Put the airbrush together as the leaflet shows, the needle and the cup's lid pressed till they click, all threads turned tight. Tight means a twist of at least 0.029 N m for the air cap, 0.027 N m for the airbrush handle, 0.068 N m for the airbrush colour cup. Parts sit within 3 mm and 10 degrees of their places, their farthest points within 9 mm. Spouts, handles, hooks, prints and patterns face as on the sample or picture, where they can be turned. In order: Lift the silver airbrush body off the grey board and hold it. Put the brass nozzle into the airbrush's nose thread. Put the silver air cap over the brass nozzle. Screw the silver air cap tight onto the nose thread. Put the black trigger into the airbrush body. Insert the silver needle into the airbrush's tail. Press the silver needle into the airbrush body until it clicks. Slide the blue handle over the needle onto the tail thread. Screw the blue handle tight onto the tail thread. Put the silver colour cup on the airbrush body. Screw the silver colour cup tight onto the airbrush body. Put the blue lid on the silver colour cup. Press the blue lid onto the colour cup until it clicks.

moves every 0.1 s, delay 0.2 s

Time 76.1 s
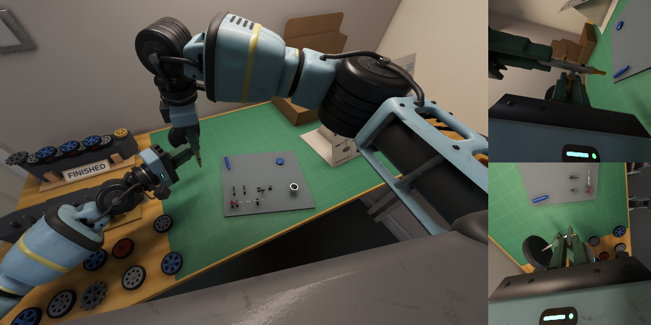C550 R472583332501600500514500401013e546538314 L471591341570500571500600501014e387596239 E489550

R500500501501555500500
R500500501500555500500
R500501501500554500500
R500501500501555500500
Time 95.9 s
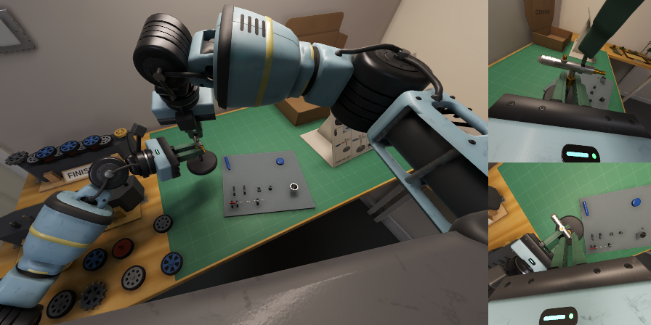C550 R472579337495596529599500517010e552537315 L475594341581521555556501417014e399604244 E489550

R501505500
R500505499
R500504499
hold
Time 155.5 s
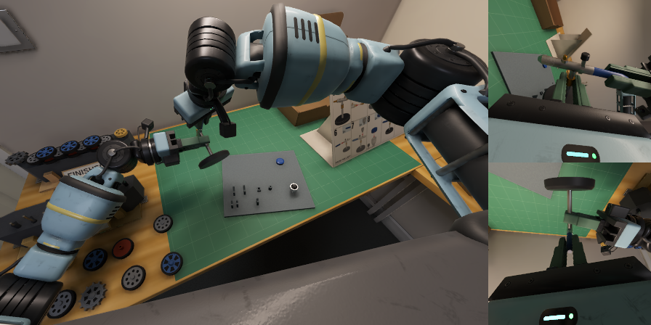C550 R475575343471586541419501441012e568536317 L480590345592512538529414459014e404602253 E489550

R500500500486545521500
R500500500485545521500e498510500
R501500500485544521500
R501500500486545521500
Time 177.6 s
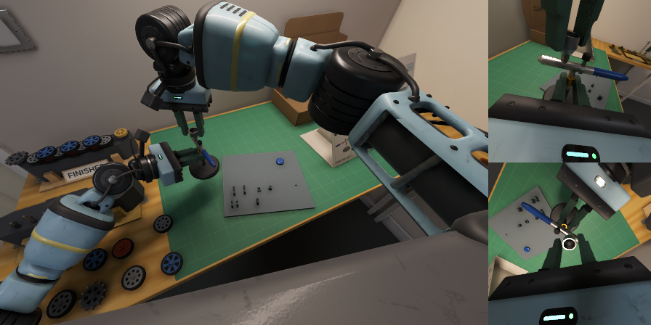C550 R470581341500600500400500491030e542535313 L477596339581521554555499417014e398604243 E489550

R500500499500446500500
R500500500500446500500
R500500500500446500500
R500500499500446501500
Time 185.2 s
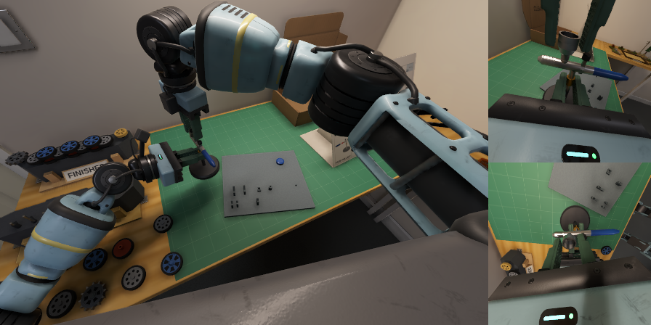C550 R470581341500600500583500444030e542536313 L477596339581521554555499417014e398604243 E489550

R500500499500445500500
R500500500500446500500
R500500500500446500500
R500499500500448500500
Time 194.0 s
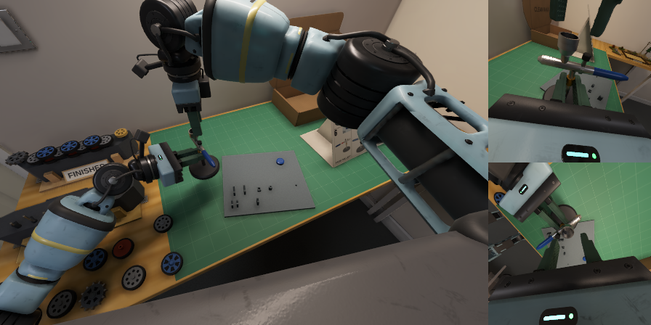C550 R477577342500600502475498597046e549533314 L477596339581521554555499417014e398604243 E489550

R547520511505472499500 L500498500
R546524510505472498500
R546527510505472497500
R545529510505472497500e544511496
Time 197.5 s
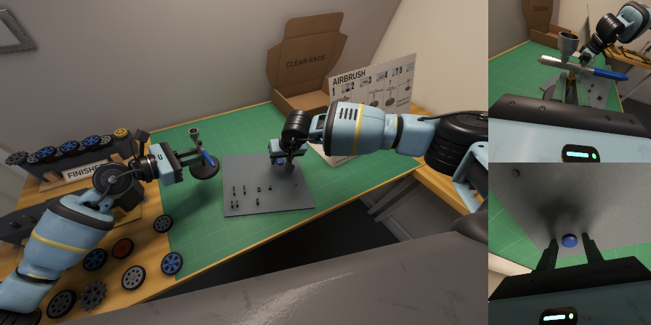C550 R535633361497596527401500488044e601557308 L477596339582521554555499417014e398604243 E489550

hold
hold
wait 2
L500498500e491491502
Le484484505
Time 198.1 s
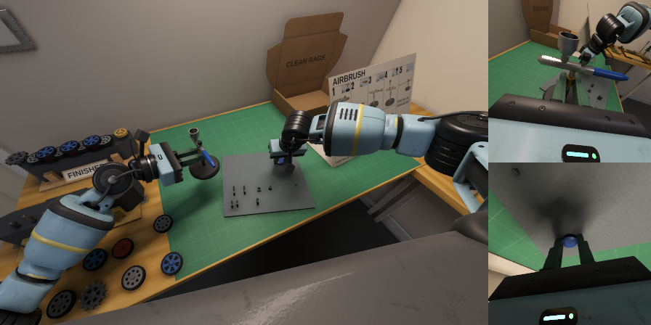C550 R535633361497596527401500488028e601557308 L477596339582521554555499417014e398604243 E489550

Le483482505
hold
Le495494501
hold
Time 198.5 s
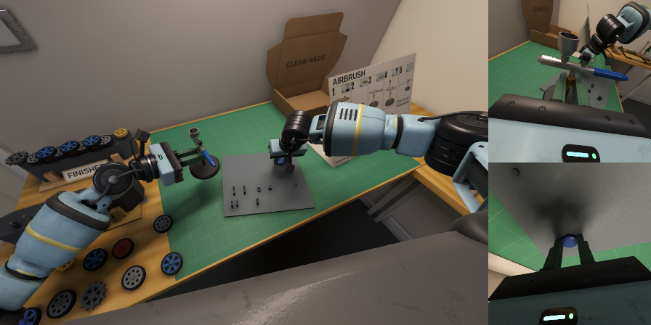C550 R536633361497596527401500488028e601557308 L477596339582521554555499417014e393599244 E489550

hold
hold
R500495498
R501490497
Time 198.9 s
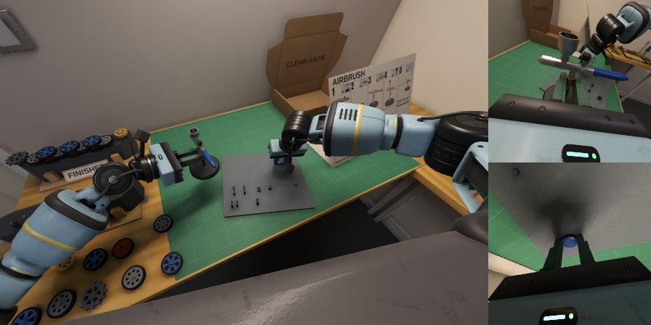C550 R535634361497596527401500488028e601558308 L477596339582521554555499417014e392597245 E489550

R504482496
R508476496 L501498500
R518471499 L505500502
R528468503 L511502504
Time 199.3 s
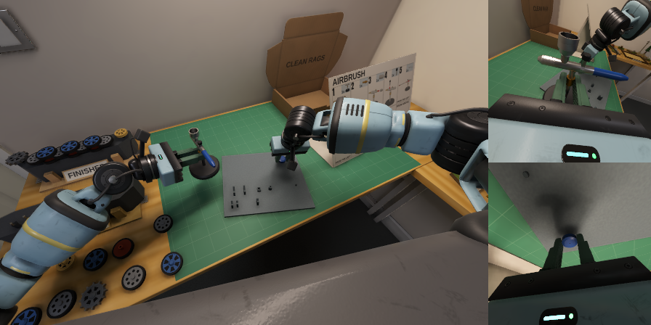C550 R537626360497596528401500488028e605554307 L477596339582521554555499417014e392597245 E489550

R536466505 L521506508
R537463506e525481485 L529509511
R533461507e520480487 L533511513
R522460506 L534510513
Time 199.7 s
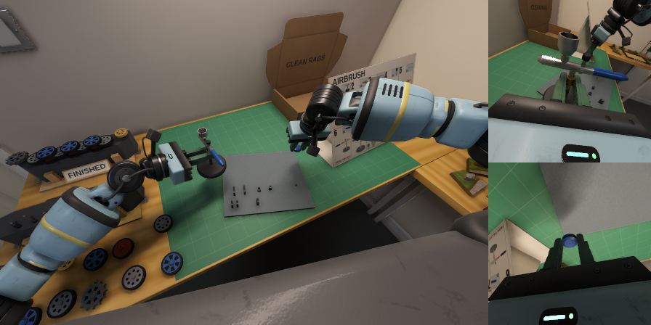C550 R552611362497596528401500488028e616547301 L485600343582521554555499416014e398600249 E489550

R502463503500501500500 L534511514
R481469501 L534511514
R462481498 L534511514
R450490496 L535511514
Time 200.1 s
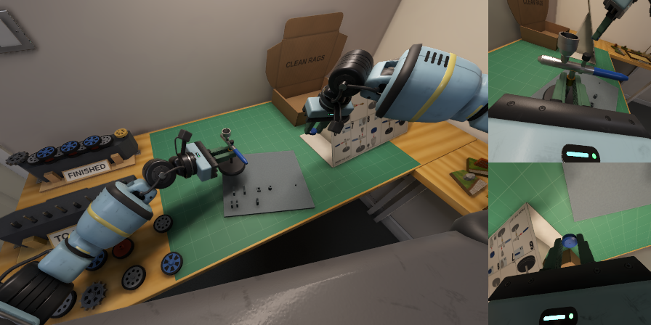C550 R555597364497596528401500489028e618542300 L498604349582521554555499416014e407602255 E489550

R446498494500501500500e462494522 L534511514
R447501494 L533511513
R449503494 L529512511
R456505494 L522511508
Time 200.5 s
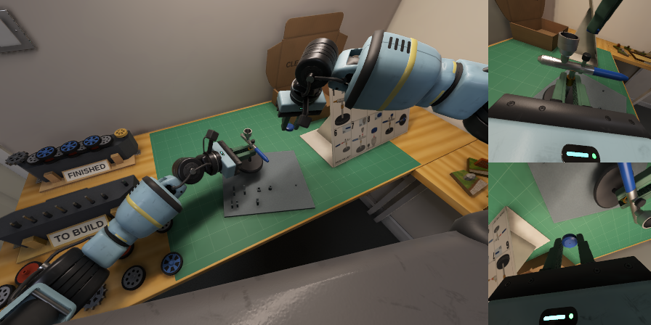C550 R531593361497596527401500490028e601539310 L516611355582521554555500416014e425603263 E489550

R468506496 L513512504
R481505498 L506510502
R492505498 L501508501
R498504499 L500505499
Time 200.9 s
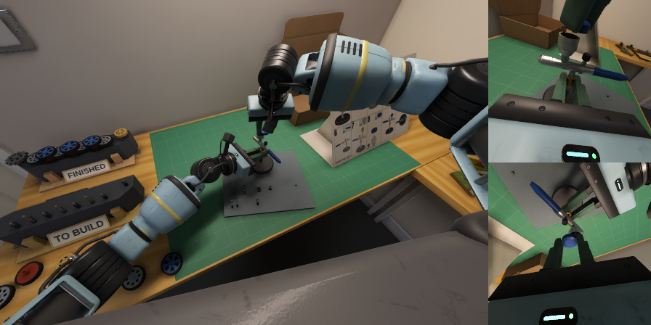C550 R516596360497596527401500490028e589540314 L522616358582521554555500417014e433603265 E489550

L500503499
hold
L500499500500500500500
hold
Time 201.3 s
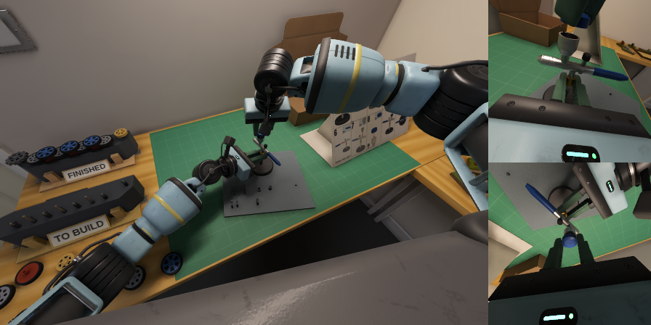C550 R516597360497596528401500490028e589541314 L522618358582521554555500417014e433604265 E489550

hold
hold
hold
R500502500 L500500500
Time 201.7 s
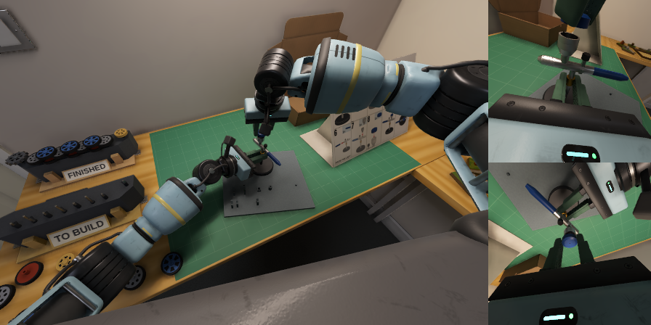C550 R516597360497596527401500490028e589541314 L522618358582521554555500417014e433604265 E489550

R499504500 L500501500
R499505500
R500505500
R500504500
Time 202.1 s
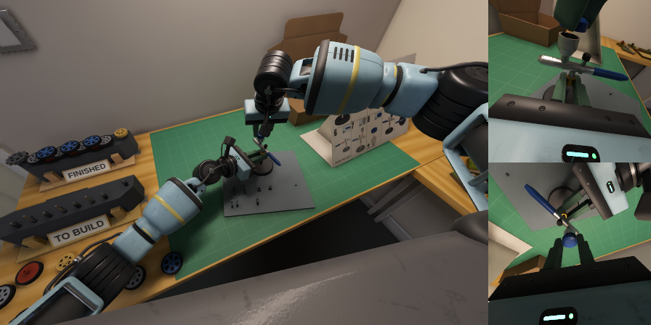C550 R515598360497596527401500490028e589541314 L523618358582521554555500417014e434604265 E489550

hold
R500500500
hold
hold
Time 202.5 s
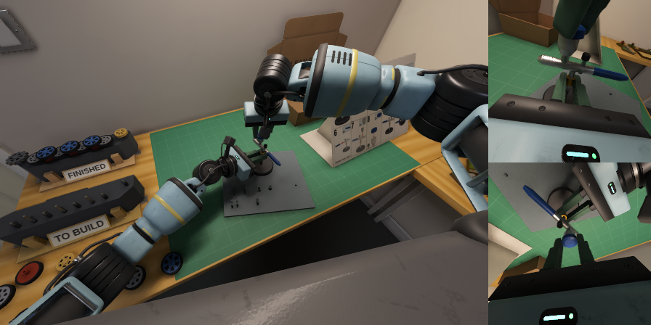C550 R515600360497596527401500490028e589542314 L523618358582521554555500417014e434604265 E489550

hold
hold
R500500500501500501500
hold
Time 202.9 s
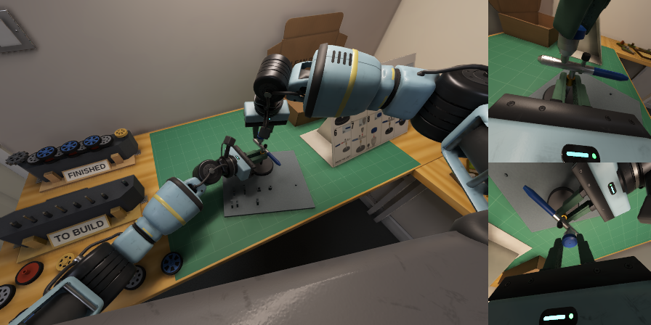C550 R515600360497596527401500490028e589542314 L523618358582521554555500417014e434604265 E489550

R500501499501500500500
R500502499
R500503500
R500503500
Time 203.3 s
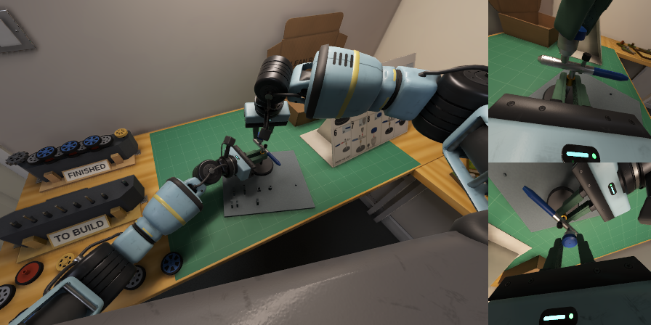C550 R515600359497596529401499490028e589542314 L522618358582521554555500417014e434604265 E489550

hold
hold
hold
R500502501
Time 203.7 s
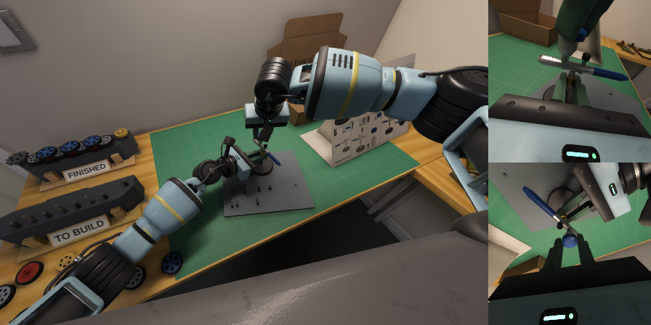C550 R515600360497596529401500490028e589542314 L522618359582521554555500417014e434604265 E489550

R500501501
R500501502
hold
R500502501
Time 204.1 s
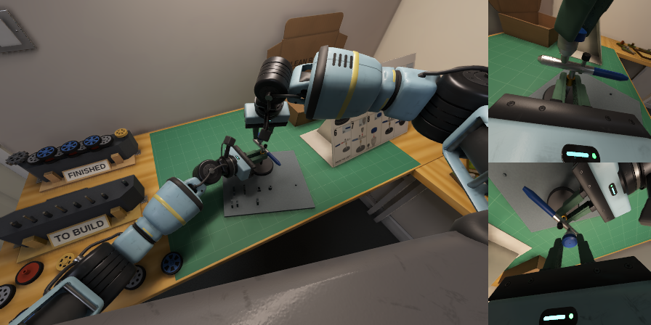C550 R515600360497596529401500490028e589542314 L523618359582521554555500417014e434604265 E489550

hold
hold
hold
R500503500
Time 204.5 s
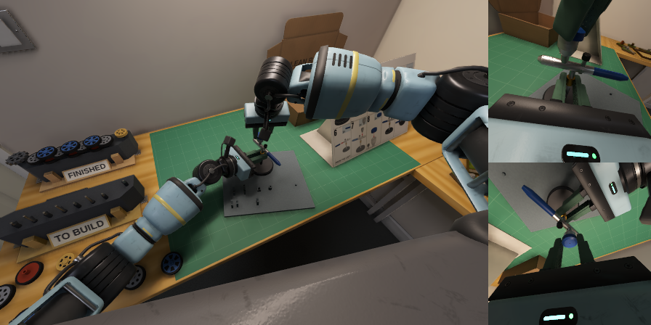C550 R515600360496596529401499490028e589542314 L522618359582521554555500417014e434604265 E489550

hold
hold
R500502501
R500501501
hold
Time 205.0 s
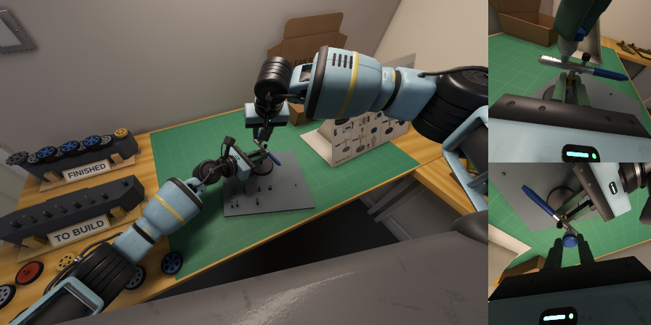C550 R515600360496596529401499490028e589542314 L522618359582521554555500417014e434604265 E489550

hold
hold
R500502500
hold
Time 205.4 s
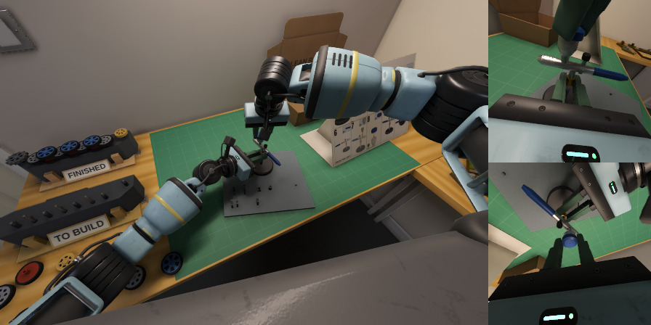C550 R515600360496596529401499490028e589542314 L522618358582521554555500417014e434604265 E489550

R500503500
hold
hold
R500502501
R500501501
R499501501
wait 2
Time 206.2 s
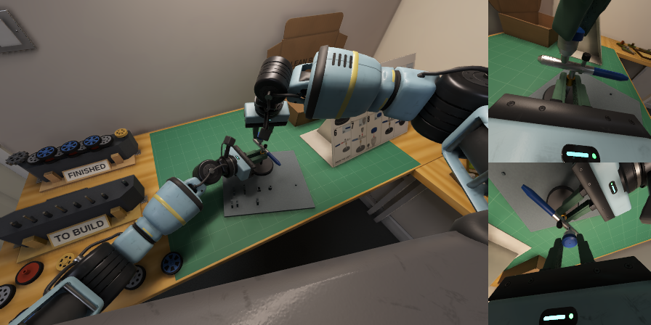C550 R515600360496596529401499490028e589542314 L522618359582521554555500417014e434604265 E489550

R500501500
hold
hold
hold
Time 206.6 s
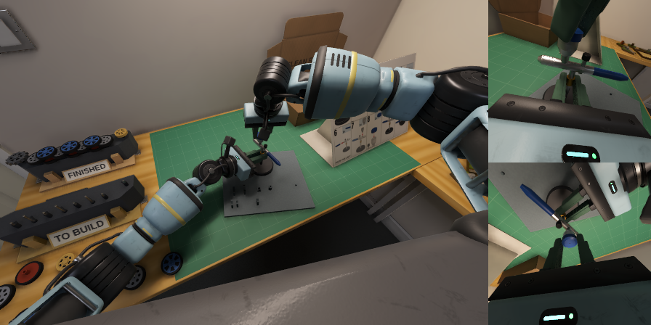C550 R515601360497596529401499490028e589543314 L522618358582521554555500417014e434604265 E489550

R500502500
R500504500
R500506500499500500500
R500508500
R501510499
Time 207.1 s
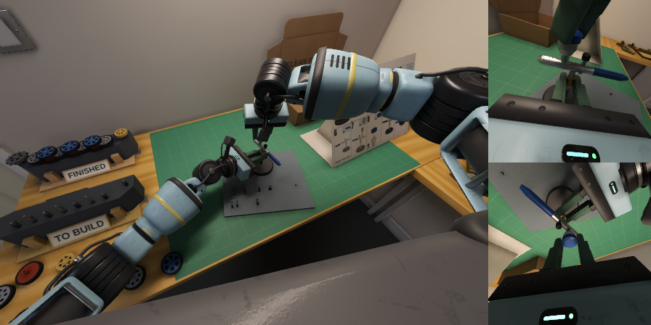C550 R515601360496596529401499490028e589543315 L522618359582521554555500417014e434604265 E489550

R501512499498500499500
R500512499
R500513499
hold
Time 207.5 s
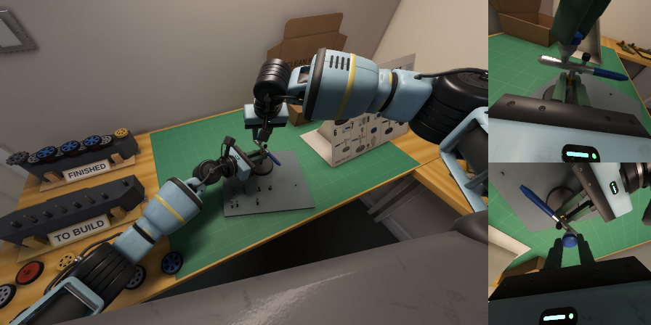C550 R515601361497596528400500490028e588543315 L522618359582521554555500417014e434604265 E489550

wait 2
R500511499
R500510499
R500508500
R501505500
R501503500
R500501500
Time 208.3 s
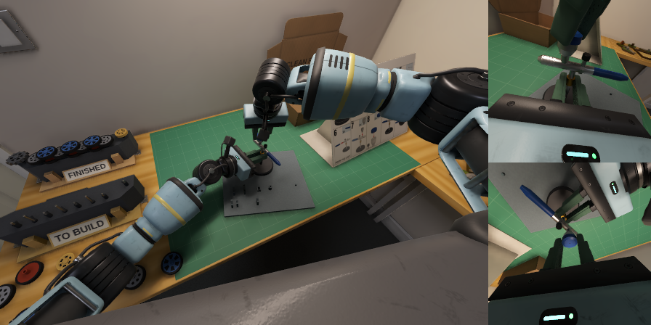C550 R515601360497596528401500490028e588543315 L522618359581521554555500417014e434604265 E489550

hold
R500500500
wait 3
R500501500499500501500
R500502500499500501515
hold
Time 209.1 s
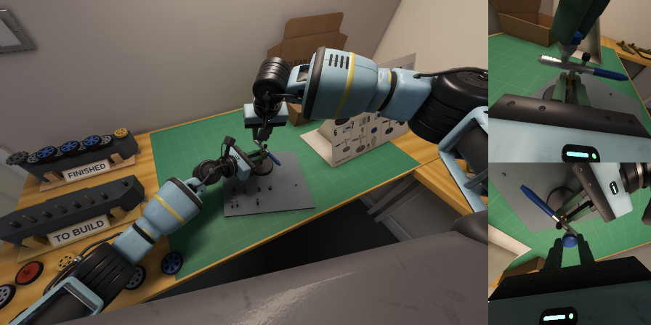C550 R515601360497596527401500490028e588543315 L522618358582521554555500417014e434604265 E489550

hold
R500501500
R501500500 L500502500499500500517
R501497499
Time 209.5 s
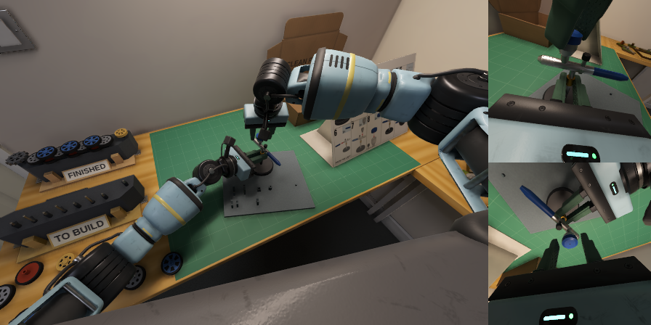C550 R515602360497596527401499490043e588543314 L522618358582521554555500417014e434604265 E489550

R500492497
R501484494 L498498498
R502479491500500500540e503486499 L495498496
R503476488500500500540 L490498493
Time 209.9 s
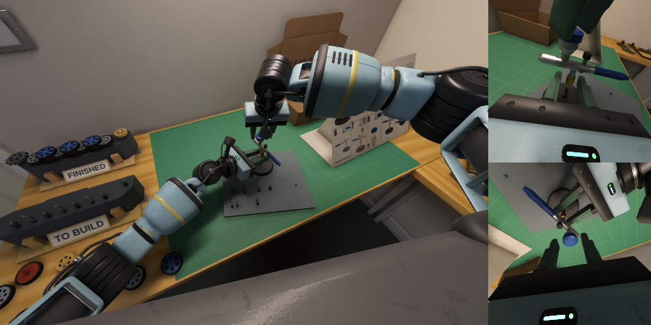C550 R515599359497596527401499490043e589543314 L522619358582521554555499417031e434604265 E489550

R505475485500500500540 L487496491
R507474484500500500540 L484494490
R506477484499500499531 L484491489501500500540
R505483488 L484488489501500500540
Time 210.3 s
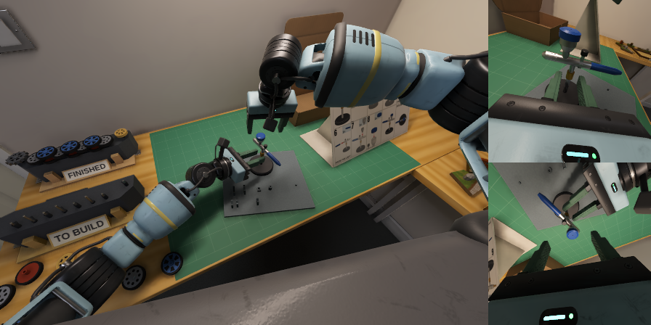C550 R518587353496596527401499490093e593535313 L517617354581521554555499417031e426605262 E489550

R503489492500500500500 L485484490500500500540
R501495497 L486482491500500500540
R501499499 L487482491500500500540
L490486493500500500534
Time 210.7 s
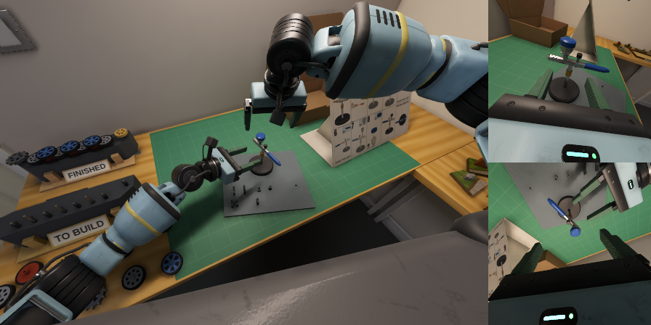C550 R519581349497596527400500490109e595533312 L510610350581521554556500417077e418604259 E489550

L493491496
L498496498
hold
L500500500
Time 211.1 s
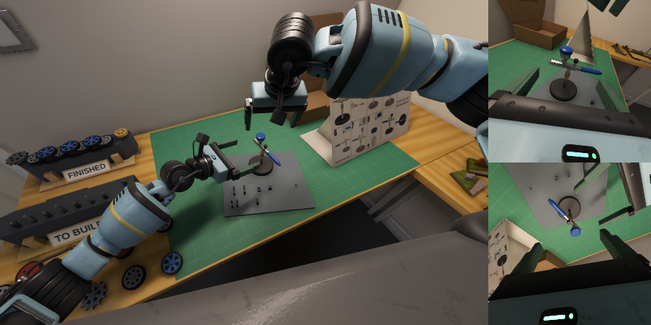C550 R519581349497596527400500490109e596533312 L507606348581521554556500417110e414604258 E489550

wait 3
L500501500
hold
L500501501
hold
L500500500
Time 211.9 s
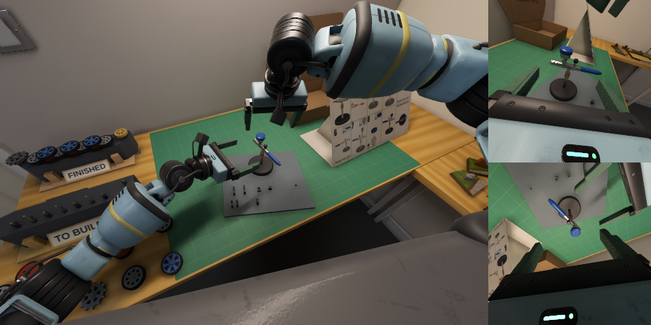C550 R519581349497596527400500490109e595533312 L507606348581521554556500417110e414604258 E489550

hold
hold
hold
hold
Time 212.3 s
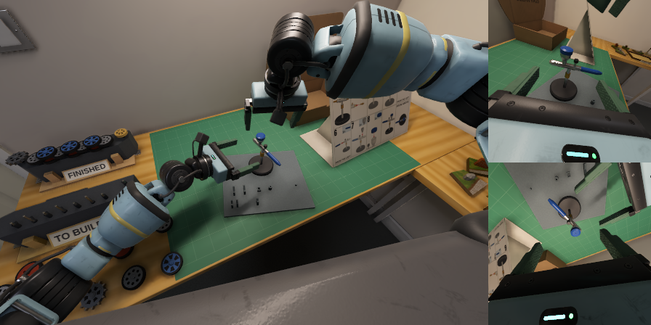C550 R519581349497596527400500490109e595533312 L507606348581521554556500417110e414604258 E489550

hold
hold
hold
hold
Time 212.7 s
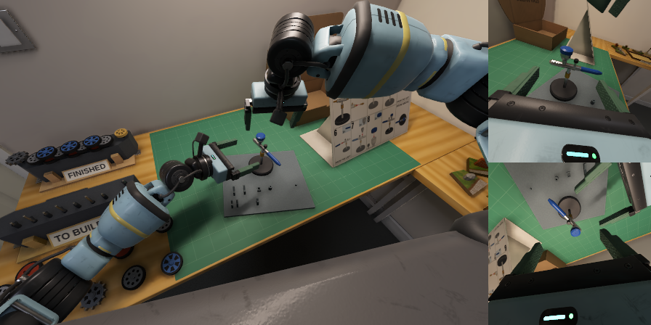C550 R519581349497596527400500490109e595533312 L507606348581521554556500417110e414604258 E489550

done
